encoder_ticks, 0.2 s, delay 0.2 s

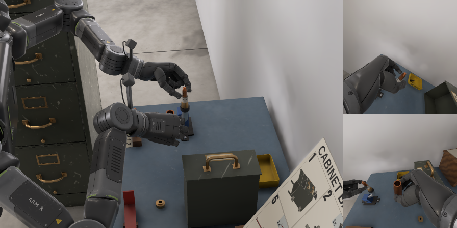R joints 72 45 -61 128 -139 73 -69, 495 -60 229, 23 68 -70, 95 -32 0, 20, tips 15 29 124, 21 64 125, 4 63 125, -12 59 122, -28 61 110. L joints 81 54 -87 123 12 -56 150, 556 112 202, 51 -73 -46, -83 -56 -1, 12, tips 15 -27 124, 15 -66 125, 6 -43 74, -10 -40 66, -22 -39 59. Torso joints 229. Base. Camera 355 -1179 1185, 10 77 -63, 99 -15 -3
2873,2565,1357,3506,464,2879,1267,20,15,29,124,21,64,125,4,63,125,-12,59,122,-28,61,110,2973,2664,1063,3453,2189,1412,3759,12,15,-27,124,15,-66,125,6,-43,74,-10,-40,66,-22,-39,59,229,0,0,2048

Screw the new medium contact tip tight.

2870,2566,1356,3505,462,2877,1267,5,16,44,120,20,54,122,5,59,123,-12,59,122,-28,61,110,2868,2642,1123,3463,2051,1359,3855,12,15,-27,124,15,-66,125,6,-43,74,-10,-40,66,-22,-39,59,230,0,0,2048
